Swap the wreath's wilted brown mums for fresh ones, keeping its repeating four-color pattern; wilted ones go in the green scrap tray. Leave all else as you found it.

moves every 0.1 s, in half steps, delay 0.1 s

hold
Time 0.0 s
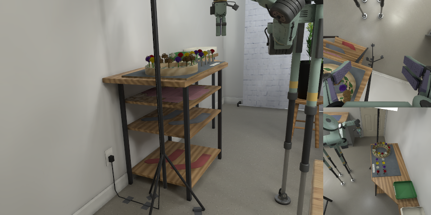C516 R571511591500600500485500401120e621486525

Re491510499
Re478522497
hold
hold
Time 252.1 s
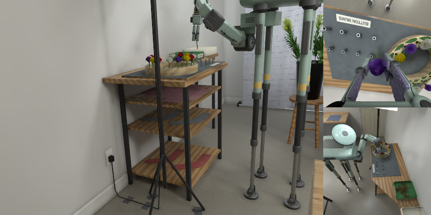C516 R555517725489599504470500405033e572492640

R392500485502468508500e498492506
R392500485502466508500e495490511
R390498484502466508500e491490518
R390500484500466507500e487490523
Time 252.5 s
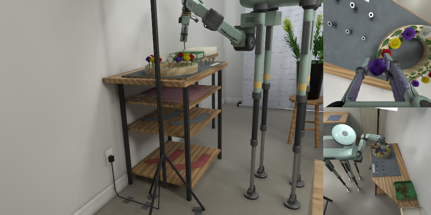C516 R534517722485599502493501400033e571491642

R390500484499466509500e482490527
R394498486499468509500e479490532
R398498487499468509500e479490534
R420500490500474507500e483492529
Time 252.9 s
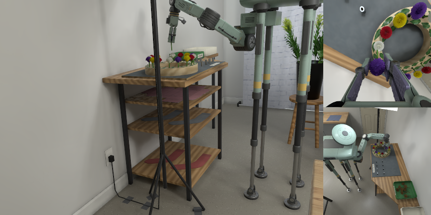C516 R512517719481598497515500401033e567489647

R445500492499482504500
R473498497
R491498499
hold
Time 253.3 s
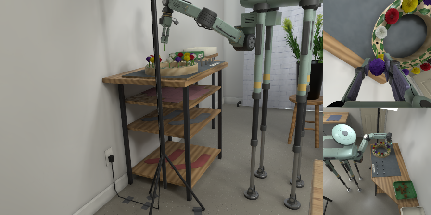C516 R502517718480598495526500403033e564488652

hold
hold
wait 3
R502520501
R502544501
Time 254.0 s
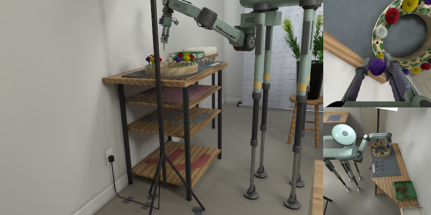C516 R502517718479598495526501403033e564488652

R500568500
R500578500e499530480
R500572500e499528483
R502560501
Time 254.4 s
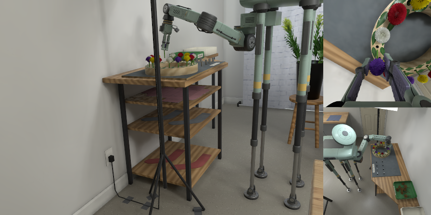C516 R502531718479598495526500403033e563493649

R500552500
R501552498
R500544500
R500538500
